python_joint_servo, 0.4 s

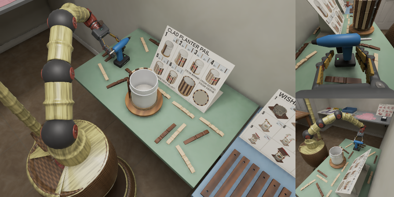R joints -46 58 4 65 -42 99 -38, 587 319 94, 9 -86 -50, -100 -10 -1, 80. Torso joints 126. Base. Camera 23 -472 1001, 40 38 -83, 69 -72 0
arm.servo_j([-0.809, 1.007, 0.066, 1.126, -0.733, 1.731, -0.660])
arm.gripper.move(0.080)
torso.move(0.126)
base.move(0.000, 0.000, 0.000)

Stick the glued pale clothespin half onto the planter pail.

arm.servo_j([-0.842, 1.009, 0.021, 1.039, -0.590, 1.774, -0.660])
arm.gripper.move(0.040)
